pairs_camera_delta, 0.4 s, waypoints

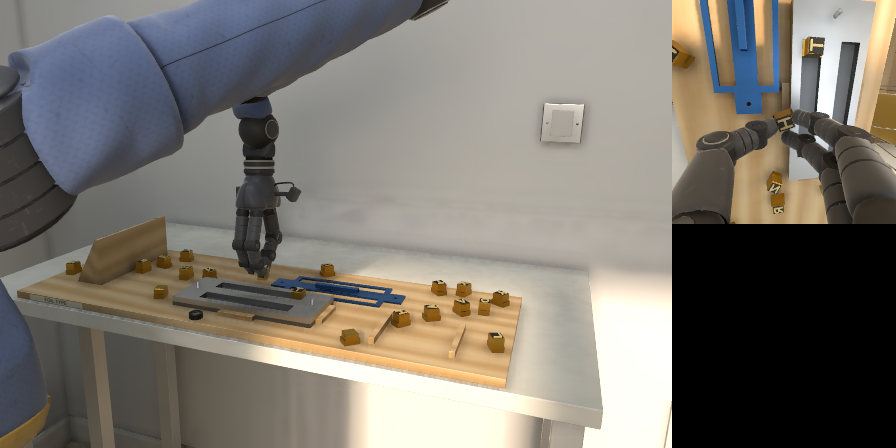R -150 80 1167, -1 99 12, -40 11 -91, 9, tips 0 -19 176, 15 19 178, -15 7 177. Base. Camera 447, 1 -97 -26

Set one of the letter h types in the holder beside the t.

position x=+52 y=+17 z=-54 rotation rx=-2.5 ry=+16.4 rz=+5.0 grip=-9 thumb thumb_x=+0 thumb_y=+4 thumb_z=-1 index index_x=+0 index_y=-5 index_z=-2 middle middle_x=+0 middle_y=+0 middle_z=+0 | base forward=+0 left=+0 turn_left=+0.0
